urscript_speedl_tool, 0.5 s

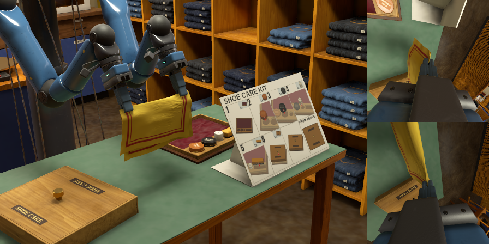R -179 481 1343, 30 88 -37, 55 -48 -68, 3. L -18 480 1476, 30 88 -37, 56 -48 -68, 3. Base. Camera 767, -1 37 93, 100 3 0

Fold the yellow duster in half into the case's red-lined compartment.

speedl(in_tool([0.000, 0.042, -0.077, 0.00, 0.00, 0.00]), a=5) # right
rq_move(241) # right
speedl(in_tool([0.000, 0.043, -0.076, 0.00, 0.00, 0.00]), a=5) # left
rq_move(241) # left
set_base([0.000, 0.000, 0.000])
